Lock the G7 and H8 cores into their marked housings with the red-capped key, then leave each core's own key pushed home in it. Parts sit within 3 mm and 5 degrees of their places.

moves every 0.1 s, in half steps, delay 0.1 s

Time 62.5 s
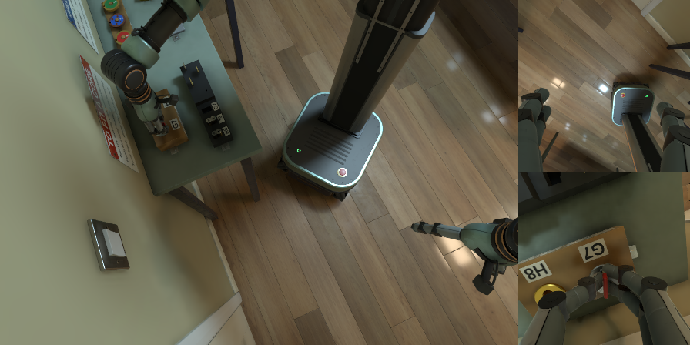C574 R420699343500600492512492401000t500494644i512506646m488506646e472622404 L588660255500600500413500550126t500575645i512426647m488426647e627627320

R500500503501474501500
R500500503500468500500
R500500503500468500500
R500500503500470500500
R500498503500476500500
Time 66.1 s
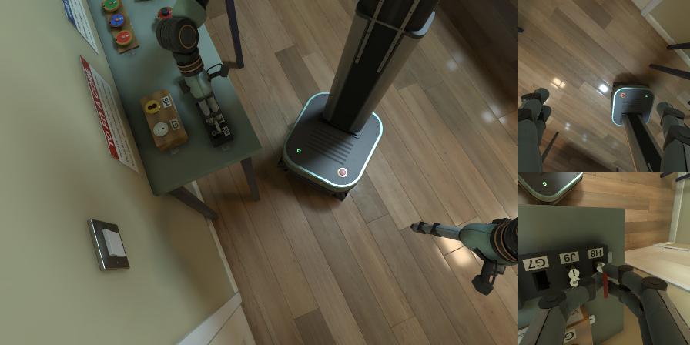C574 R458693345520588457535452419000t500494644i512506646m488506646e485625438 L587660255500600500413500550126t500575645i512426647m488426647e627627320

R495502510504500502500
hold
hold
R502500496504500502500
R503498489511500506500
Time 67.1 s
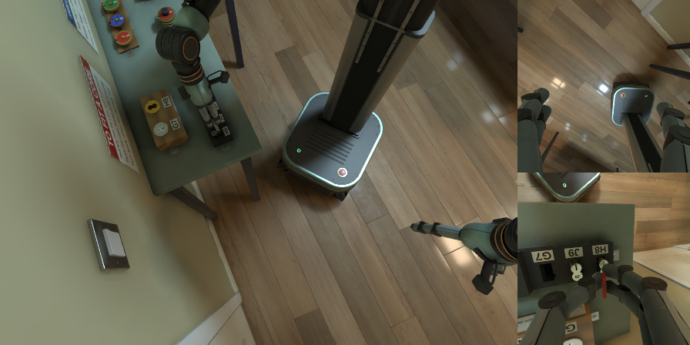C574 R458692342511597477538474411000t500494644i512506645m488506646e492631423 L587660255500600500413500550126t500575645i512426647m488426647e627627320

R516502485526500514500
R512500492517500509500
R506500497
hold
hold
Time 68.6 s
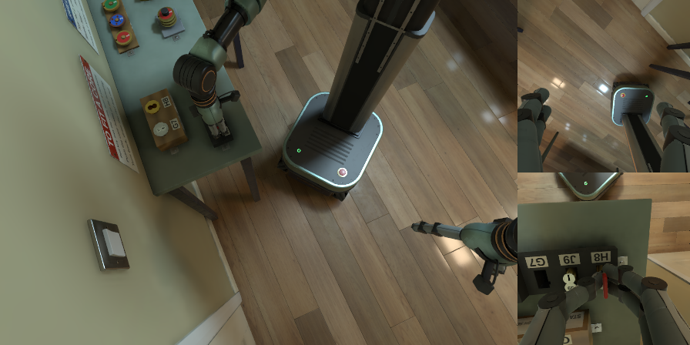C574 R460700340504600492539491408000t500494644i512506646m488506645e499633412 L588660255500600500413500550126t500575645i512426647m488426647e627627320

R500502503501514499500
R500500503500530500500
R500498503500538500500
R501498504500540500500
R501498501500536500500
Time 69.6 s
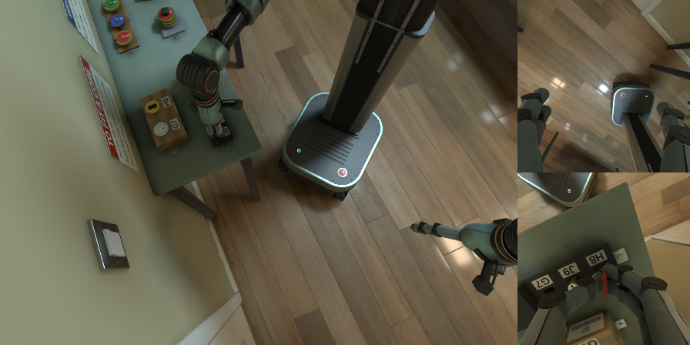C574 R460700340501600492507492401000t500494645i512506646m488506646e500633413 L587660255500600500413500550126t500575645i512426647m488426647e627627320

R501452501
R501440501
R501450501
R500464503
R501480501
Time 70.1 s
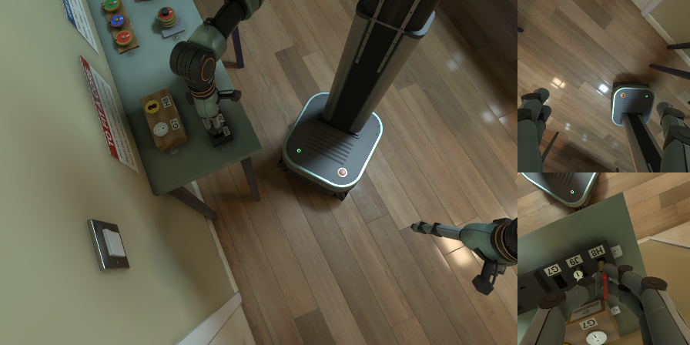C574 R460689340501600492507492401000t500494645i512506646m488506646e499633414 L587660255500600500413500550126t500575645i512426647m488426647e627627320

hold
R501498501
hold
R498498504
R490492507
R474486513500498503500
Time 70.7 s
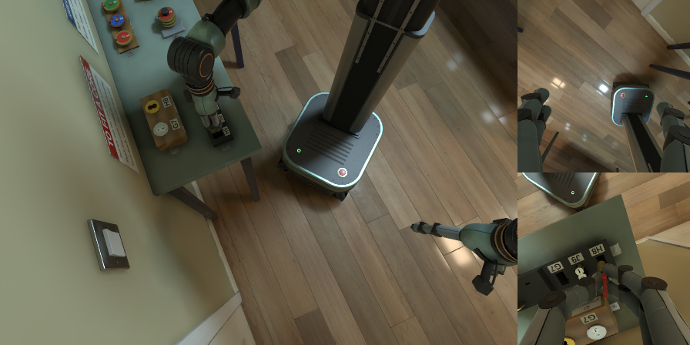C574 R460687340501600492507492401000t500494645i512506646m488506646e498633414 L587660255500600500413500550126t500575645i512426647m488426647e627627320

R451486523500498506500
R430492533501496507500
R416498538501496507500
R409498542502496509500
R407498544502496509500
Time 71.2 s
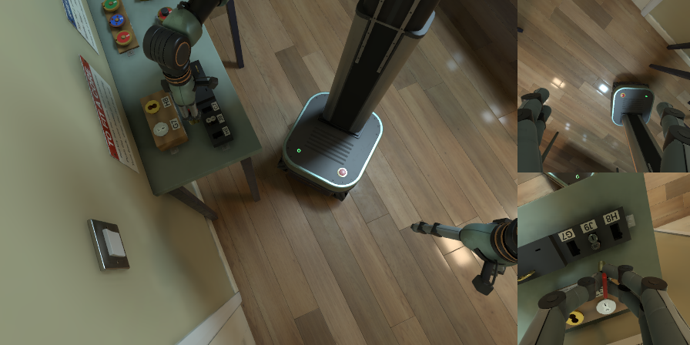C574 R443685347496600493511493401000t500494645i512506646m488506646e487629420 L587660255500600500413500550126t500575645i512426647m488426647e627627320

R412498542502494509500
R410498541501496510500
R415498540501496510500
R425498536502496509500
R445500528503496506500
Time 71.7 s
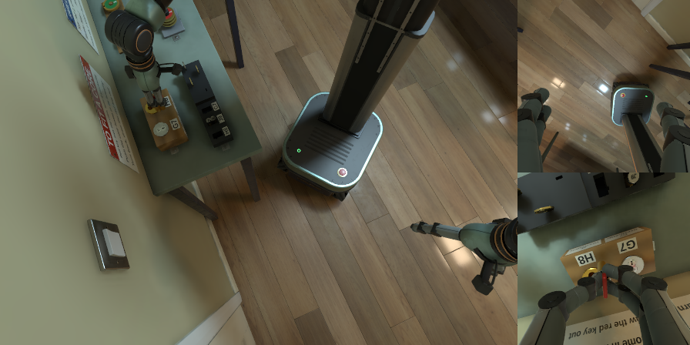C574 R419685358489599494515496401000t500494645i512506646m488506646e472621426 L587660255500600500413500550126t500575645i512426647m488426647e627627320

R467502517501498504500
R487506509
R500508503
R503510500
R503510500
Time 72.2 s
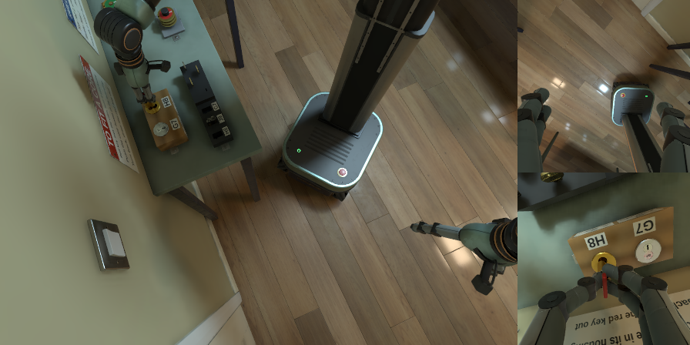C574 R413687361487599495516497401000t500494645i512506646m488506646e469619427 L587660255500600500413500550126t500575645i512426647m488426647e627627320

R503508500
R506504500
R510502499
R513502499
R511502501
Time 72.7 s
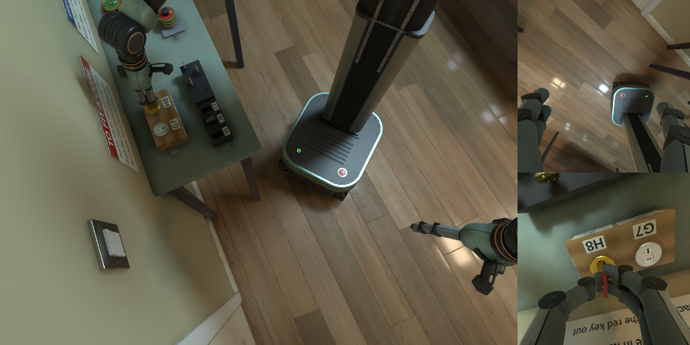C574 R414689360486599495516498401000t500494645i512506646m488506646e470620426 L587660255500600500413500550126t500575645i512426647m488426647e627627320

R501498501498502491500
R493500504494502481500
R487502504494504478500
R487502504497506481500
R491500502498506489500
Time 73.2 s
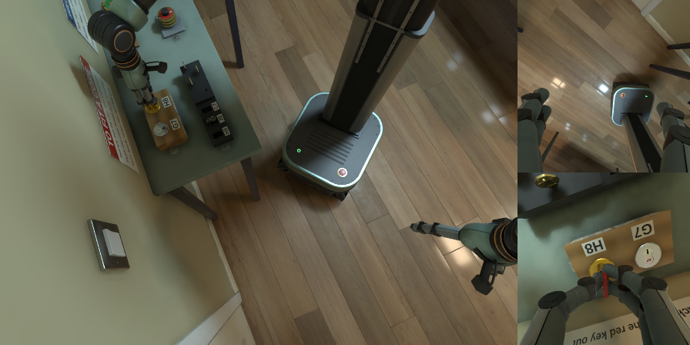C574 R413691361498600492513493401000t500494645i512506646m488506645e467618424 L587660255500600500413500550126t500575645i512426647m488426647e627627320

hold
hold
hold
R501510501500498500500
R500526503
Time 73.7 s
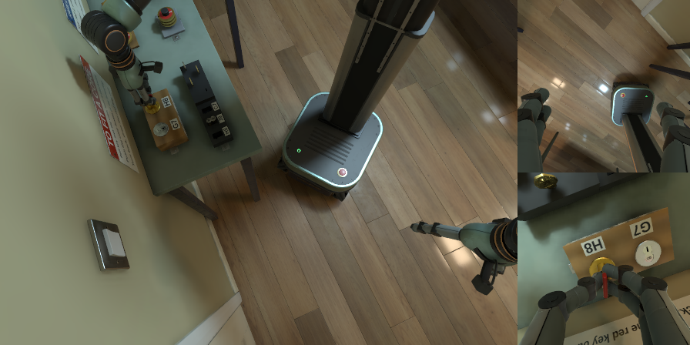C574 R412691361501600492512492401000t500494645i512506646m488506646e465617422 L587660255500600500413500550126t500575645i512426647m488426647e627627320

R501534501500498500500
R501530501
R501524501
R501516501
R501508501
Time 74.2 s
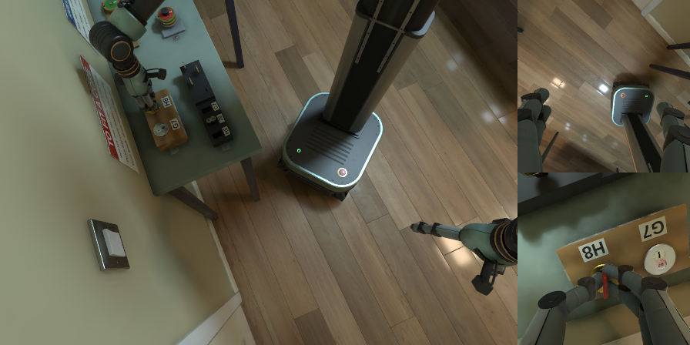C574 R412699361501600492513492401000t500494645i512506646m488506645e467619418 L587660255500600500413500550126t500575645i512426647m488426647e627627320

hold
hold
hold
R500504503500486500500
R500502503500474500500
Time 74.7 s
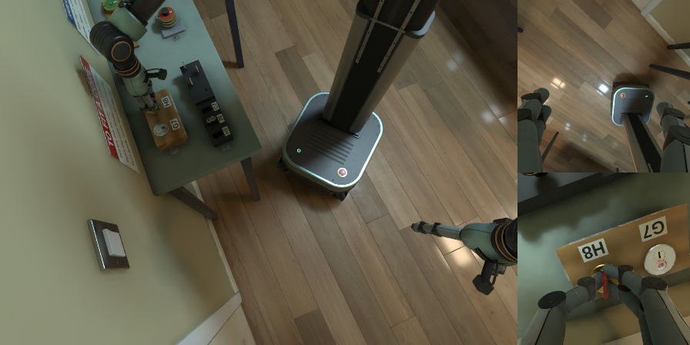C574 R412699361501600492514492401000t500494645i512506646m488506645e467619418 L588660255500600500413500550126t500575645i512426647m488426647e627627320

R500502503500468500500i500475486m500475485
R500500503500468500500
R500500503500470500500
R500500503501476501500
R501498501501490501500
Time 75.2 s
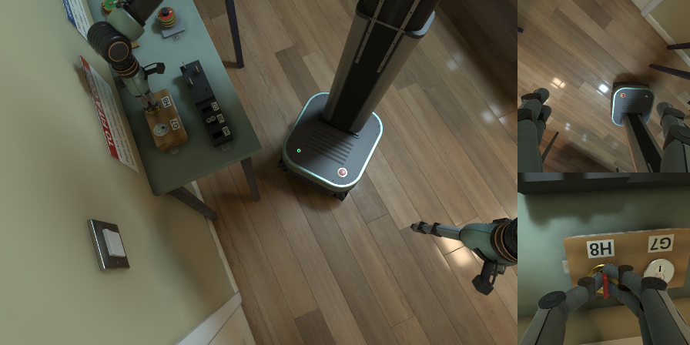C574 R412698361503600492540492409000t500494645i512506646m488506645e466618417 L587660255500600500413500550126t500575645i512426647m488426647e627627320

R501496501500504500500
R501482501
R500464503
R501442501
R506428503500498503500
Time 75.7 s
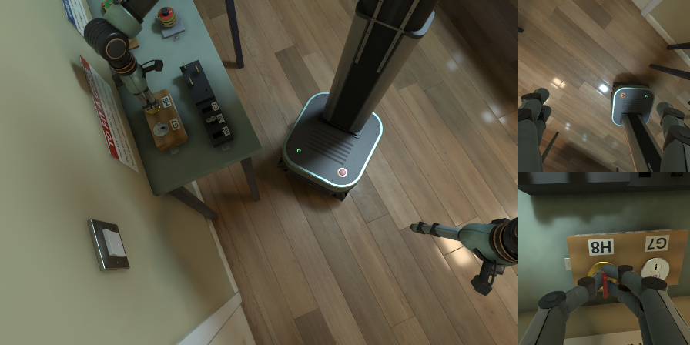C574 R412695361503600493540492409000t500494645i512506646m488506646e466618419 L587660255500600500413500550126t500575645i512426647m488426647e627627320

R517442506501486504500
R531468510504470507500
R547488514505454512500
R561496517505440514500
R570500520506432516500
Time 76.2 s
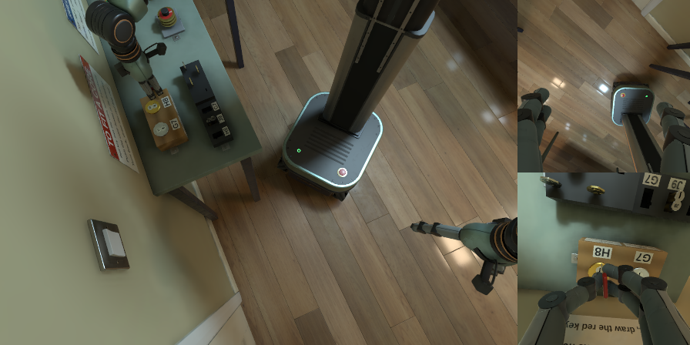C574 R419685363497600495562498421000t500494645i512506646m488506646e466616428 L587660255500600500413500550126t500575645i512426647m488426647e627627320

R568500522508432517500
R568500525508432517500
R568500525508432517500
R567500526506432516500
R565500524506434516500
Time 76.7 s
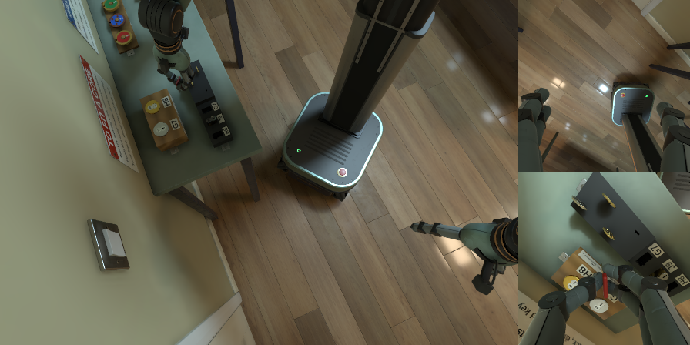C574 R436685369484599496595515472000t500494645i512506646m488506646e477619442 L587660255500600500413500550126t500575645i512426647m488426647e627627320

R567502526508432517500
R564502526506434516500
R554500524505444514500
R543500520505454512500
R525500513503472506500
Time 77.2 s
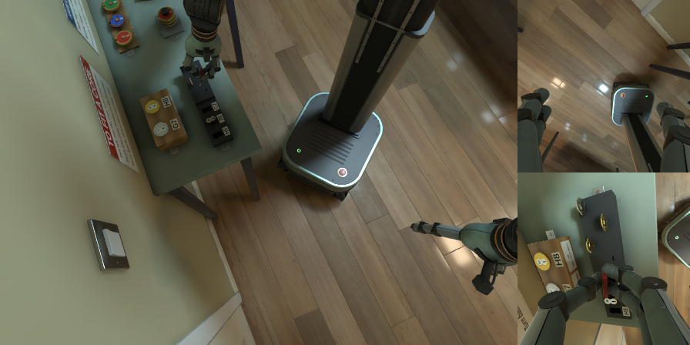C574 R451685375473596489592529528000t500494645i512506646m488506646e490618455 L587660255500600500413500550126t500575645i512426647m488426647e627627320

R512504508501486501500
R503510503
R501514501500500500500
R501508501
hold
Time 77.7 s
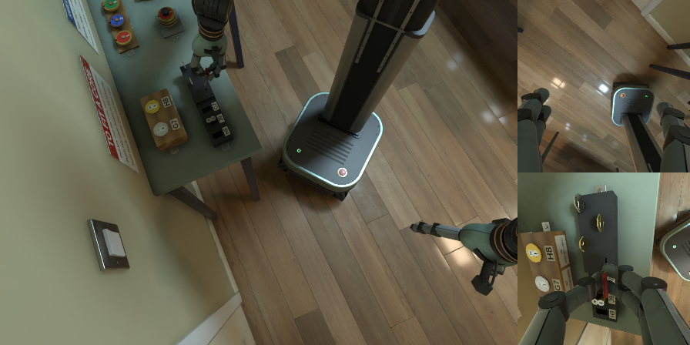C574 R454688376473596488588530538000t500494645i512506646m488506646e494618458 L587660255500600500413500550126t500575645i512426647m488426647e627627319

hold
hold
R500510500503500500500
R500520500
R500520500501500499500
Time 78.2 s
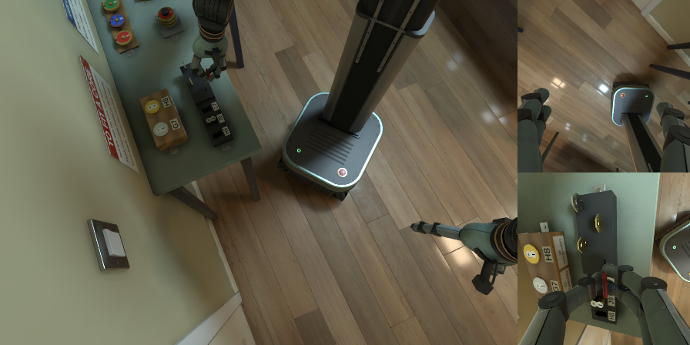C574 R453689376473596489588529538000t500494645i512506646m488506646e495618457 L587660255500600500413500550126t500575645i512426647m488426647e627627319

R501516501
R501512501
R503508503
R504504504
R506502503501500499500t500526484i500475485
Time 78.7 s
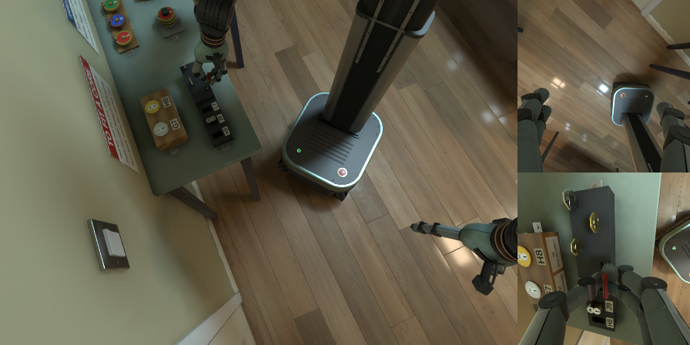C574 R454693376473596489588529538000t500494645i512506646m488506646e497620455 L587660255500600500413500550126t500575645i512426647m488426647e627627319

R497500500506500486500
R489498497513500472500
R480498493514500465500
R478500490516500464500
R479500492514500468500
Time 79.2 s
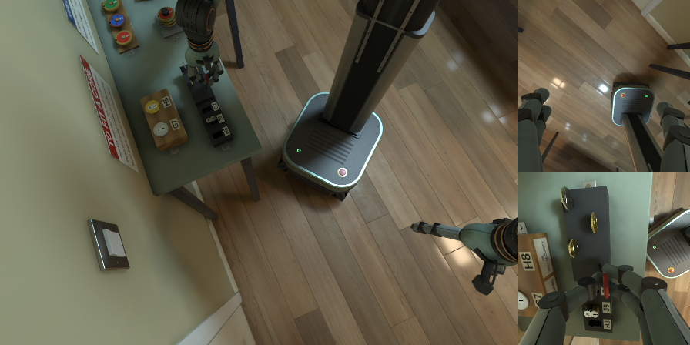C574 R451694375492600497592508539000t500494645i512506646m488506646e489621450 L587660255500600500413500550126t500575645i512426647m488426647e627627319

R485500495511500474500
R492500500506500483500
hold
hold
R501498501
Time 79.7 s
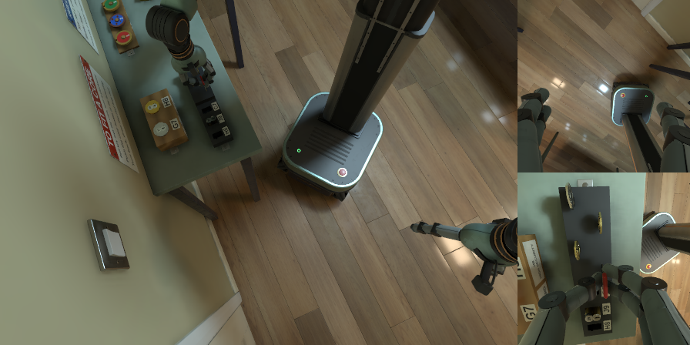C574 R449694374509599505591490540000t500494645i512506646m488506646e481622441 L587660255500600500413500550126t500575645i512426647m488426647e627627320

R501500501
R501510501
R501522501
R501526501497500500500
R500524503494500500500
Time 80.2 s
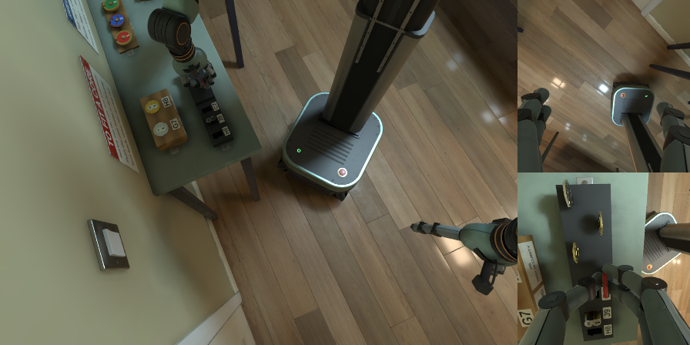C574 R449697374509600504591490539000t500494645i512506646m488506646e482622440 L587660255500600500413500550126t500575645i512426647m488426647e627627320

R500516503494500500500
R500508503
hold
R501500501
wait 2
R501500501t500514493i500486493m500487494
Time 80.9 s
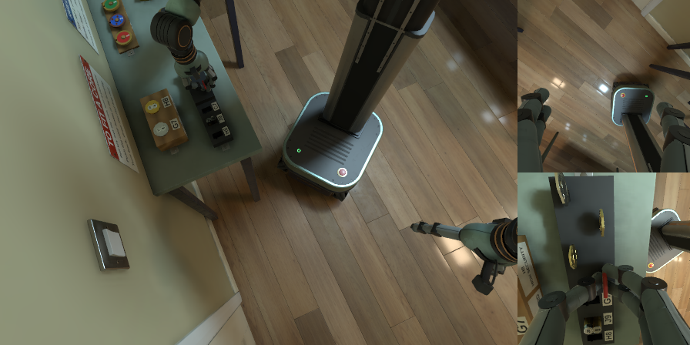C574 R449701374509600502591491540000t500494645i512506646m488506646e483623440 L587660255500600500413500550126t500575645i512426647m488426647e627627320

Rt500501500i500499500m500499500
Rt500499500i500501500m500501500
R501496501t500498500i500503500m500502500
R501486501t500497499i500503499m500503499
R500470503t500492500i500508500m500508500
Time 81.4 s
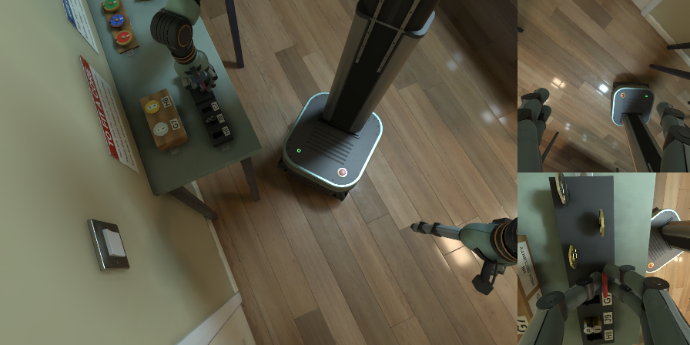C574 R449700374509600502591491540001t500491645i512509646m488509646e483623440 L587660255500600500413500550126t500575645i512426647m488426647e627627320

R500456506t500487500i500511500m500512500
R500452508497500500500t500490501m500510501
R493466528496500501500
R482486549494500505500t500498500
R476496565491500508500
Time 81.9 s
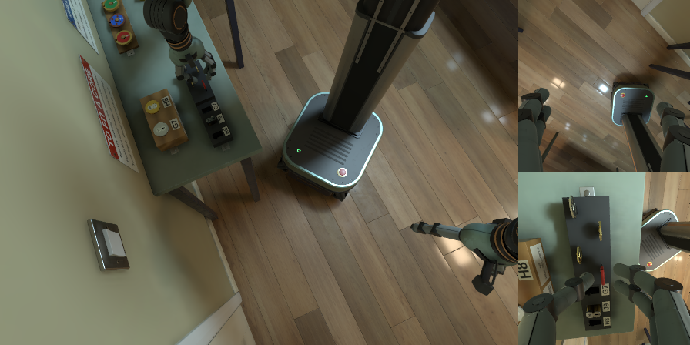C574 R447691380507600499591494540024t500479646i512520646m488520647e475613451 L587660255500600500413500550126t500575645i512426647m488426647e627627320

R476498565491500508500
R484502547494500505500
R492508526496500504500
R497514508
R501518501
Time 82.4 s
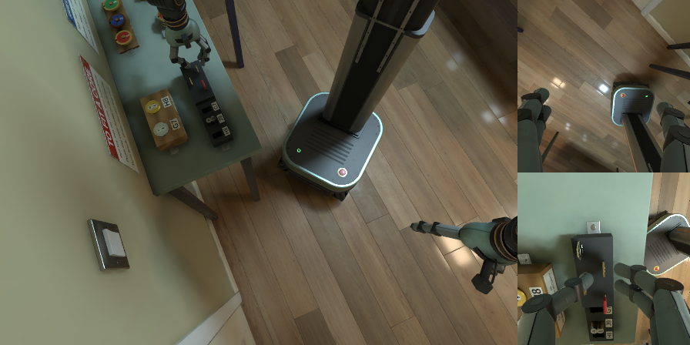C574 R442692390502600494592500540024t500478645i512520646m488520647e469600460 L587660256500600500413500550126t500575645i512426647m488426647e627627320

R503512500
hold
hold
R504512502t500504500i500497500m500496500
R503522500500502500500t500505500i500496500m500495500
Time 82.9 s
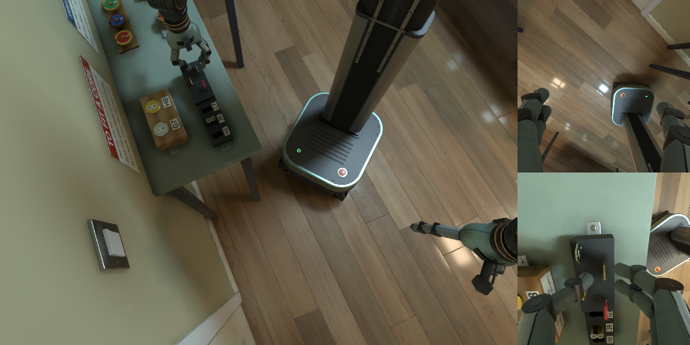C574 R442695390502600494592500540024t500478645i512520646m488520647e471603459 L587660255500600500413500550126t500575645i512426647m488426647e627627319

R503524500m500495500
R503516500t500505500i500496500m500495500
R503508500t500505500i500496500m500495500
Ri500496500m500495500
Rt500505500i500496500m500495500
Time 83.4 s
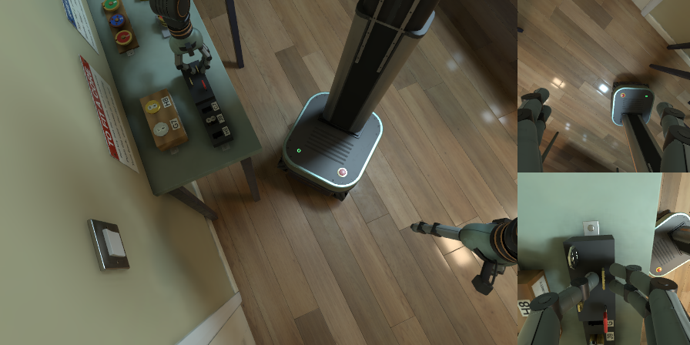C574 R443700390502600494592500539010t500486645i512515646m488513647e475608457 L587660255500600500413500550126t500575645i512426647m488426647e627627319

Rt500505500i500496500m500495500
Ri500496500m500495500
Rt500505500i500496500m500495500
Ri500496500
R503496500t500499500i500495500m500499499
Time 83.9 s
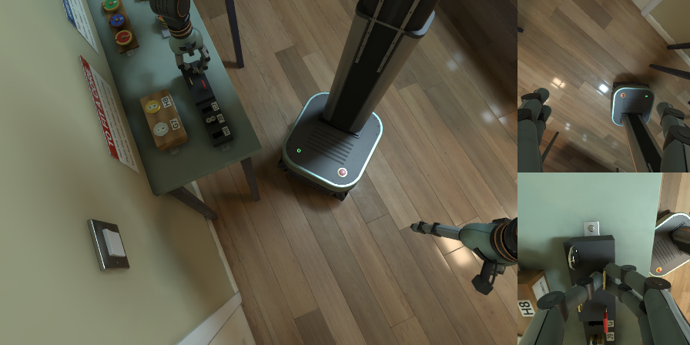C574 R443700390502600494592500539000t500492646i512510647m488507647e475608457 L587660255500600500413500550126t500575645i512426647m488426647e627627319

R503482500t500511494i500492496m500490495
R501464501t500523486i500484491m500481490
R499438501t500532478i500478487m500474485
R499422501t500530480i500479488
R501430501
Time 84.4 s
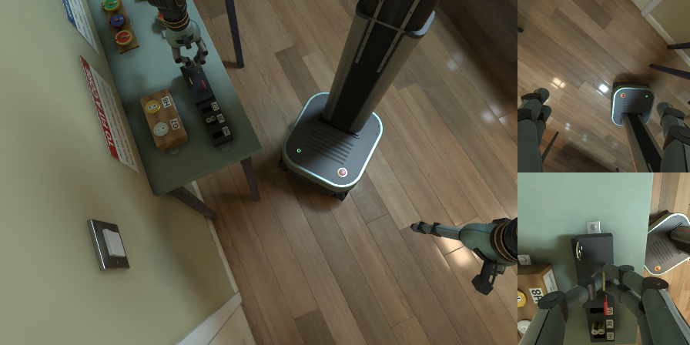C574 R442690390502600494592501539000t500494644i512507645m488506646e469601460 L587660255500600500413500550126t500575645i512426647m488426647e627627319

R504450502
R504474499
R503488500
hold
hold
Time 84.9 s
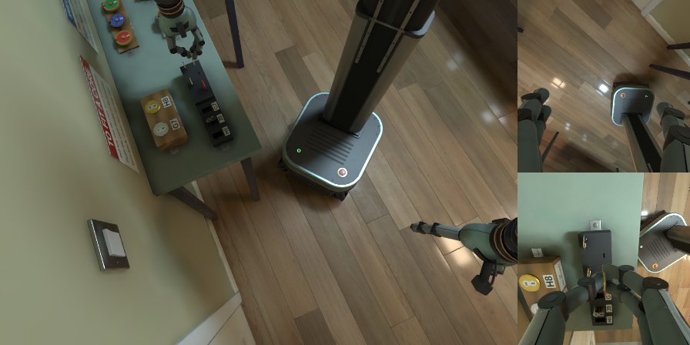C574 R443682389502600494592500539000t500494644i512507645m488506646e457584460 L587660255500600500413500550126t500575645i512426647m488426647e627627320

R497500494500508497500
R490500483500518494500
R480498466496534490500
R472498455495546486500
R466498445495558483500
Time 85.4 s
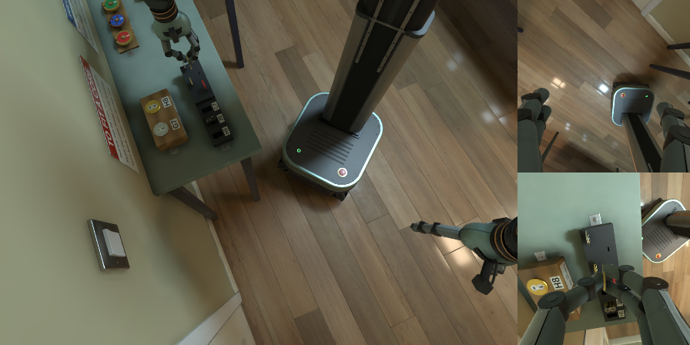C574 R439682384507599492597495522000t500494644i512507645m488506646e460590459 L587660255500600500413500550126t500575645i512426647m488426647e627627320

R465500440494562481500
R465500440494562481500
R465500443495562483500
R466498445495562483500
R467500443494562481500
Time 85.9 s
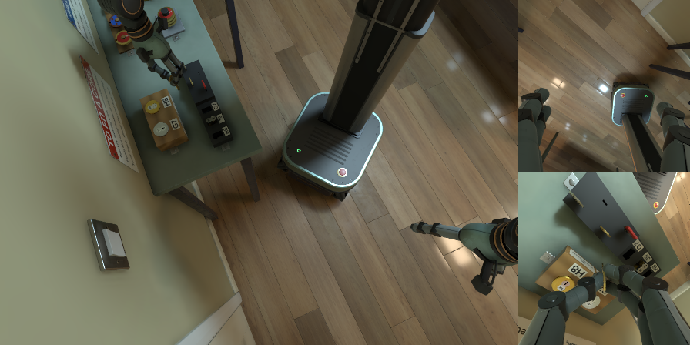C574 R430682368517597481592478468000t500494644i512507645m488506646e463606446 L587660255500600500413500550126t500575645i512426647m488426647e627627320

R467500443494562481500
R467500443494564481500
R470500446495562483500
R474502448495558483500
R479508459496544487500
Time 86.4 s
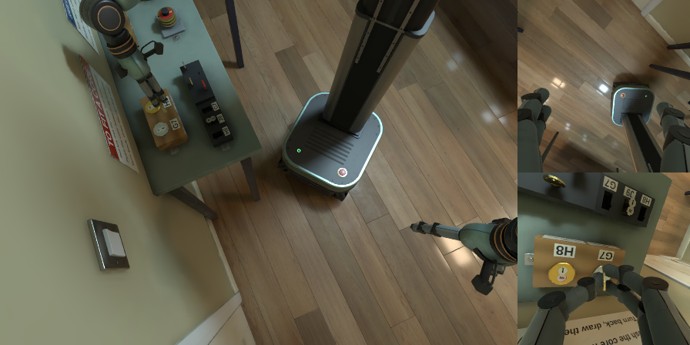C574 R421683353518592466556462426000t500494644i512507645m488506646e463613432 L587660255500600500413500550126t500575645i512426647m488426647e627627320

R486516472498532491500
R494522487499518496500
R499524496
R501514501
R503504503
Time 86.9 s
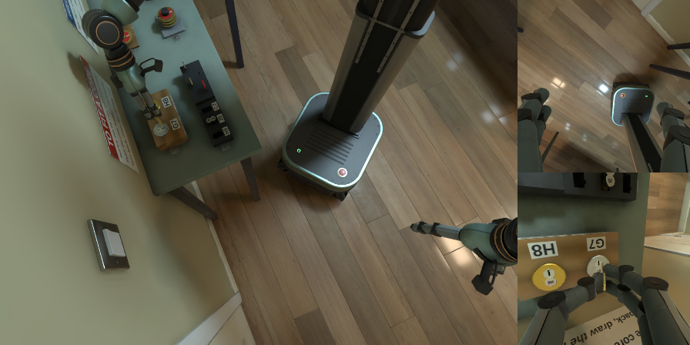C574 R418688347516591461537458417000t500494644i512507645m488506646e464616424 L587660255500600500413500550126t500575645i512426647m488426647e627627320

hold
hold
R503504500499500501500
R503510500
R501512501499500501500
R501508501
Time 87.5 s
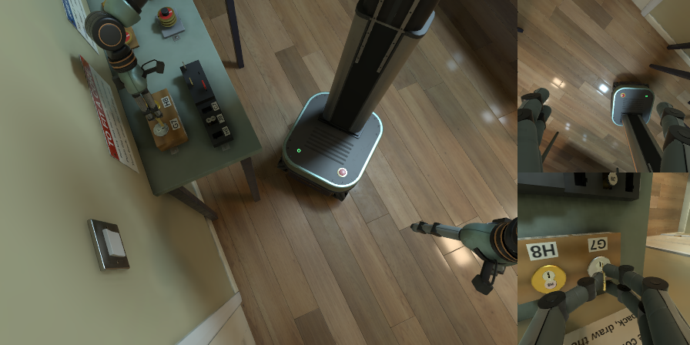C574 R418690347516590460537457418000t500494644i512507645m488506646e465616424 L587660255500600500413500550126t500575645i512426647m488426647e627627320

R503506503
R504504502497500500500
R501506504496500498500
R497506508494500497500
R494504508499500499500
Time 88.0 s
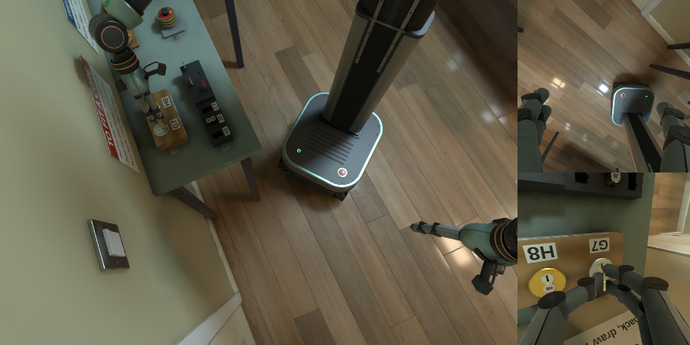C574 R418692347516590459537456419000t500494644i512507645m488506646e465617423 L587660255500600500413500550126t500575645i512426647m488426647e627627320

R495502507504500502500
hold
R501500504
R503500497504500502500
R502500490511500506500
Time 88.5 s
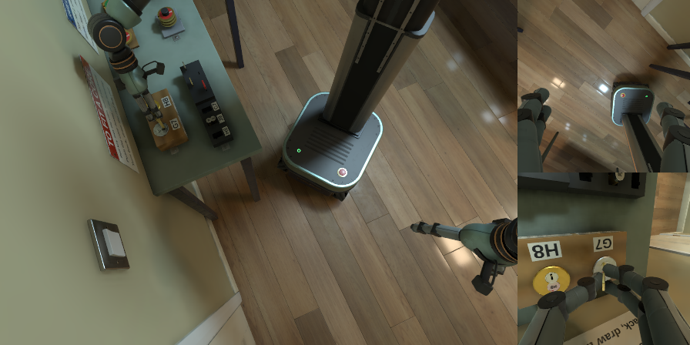C574 R417692348516590459537456418000t500494644i512507645m488506646e465616423 L587660255500600500413500550126t500575645i512426647m488426647e627627320

R501496486519500509500
R501494483528500513500
R504496480531500513500
R507496480531500513500
R512500484529500514500
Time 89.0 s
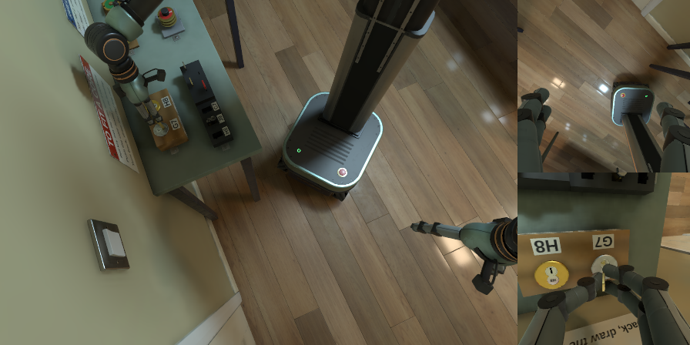C574 R417691345509597476540474412000t500494644i512507645m488506646e467619415 L587660255500600500413500550126t500575645i512426647m488426647e627627320

R516502485528500513500
R512502492518502508500
R506498497507502505500
hold
hold
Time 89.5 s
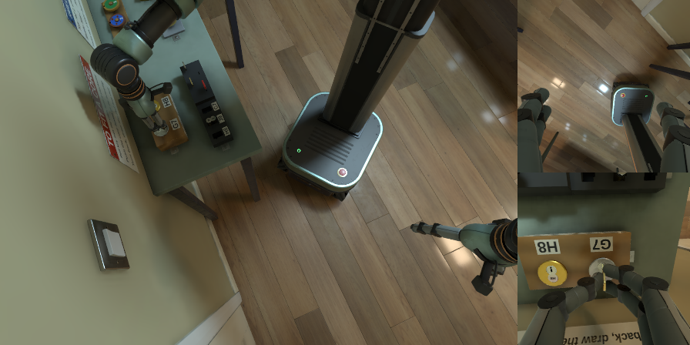C574 R419692343501600494541494409000t500494644i512507645m488506646e471621405 L587660255500600500413500550126t500575645i512426647m488426647e627627320

R503510503500498500500
R501520501500496500500
R503524500
R501524501
R503522503
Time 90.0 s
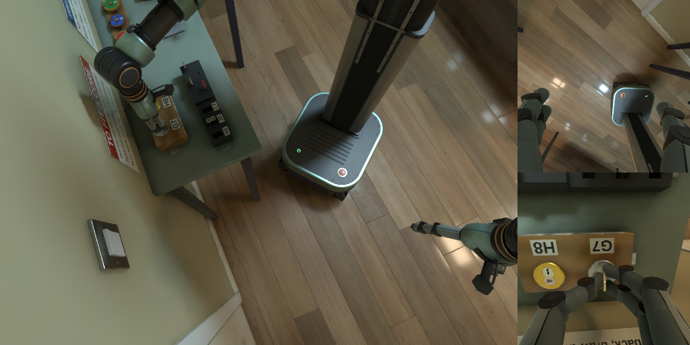C574 R419695343501600494543494410000t500494644i512507645m488506646e472622404 L587660255500600500413500550126t500575645i512426647m488426647e627627320

R501520501
R501512501
hold
hold
hold
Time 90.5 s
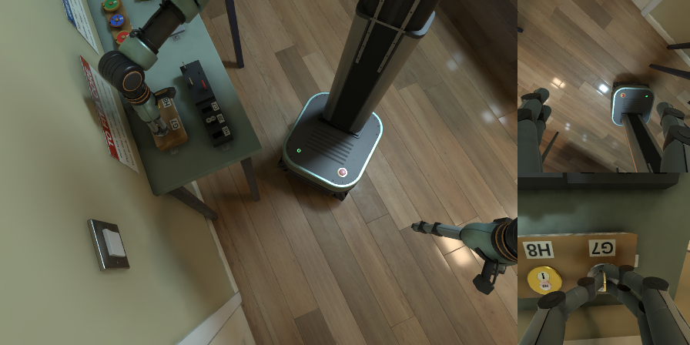C574 R420698343501600494543494410000t500494644i512507645m488506646e472622403 L588660255500600500413500550126t500575645i512426647m488426647e627627320

R501504501t500515492i500489495m500486493
R501502501t500501500i500499500m500499500
R501500501t500499500i500501500m500501500
R501498504t500498500i500503500m500503500
R501486504t500497500i500504500m500503500
R501472501t500492500i500509500m500510500
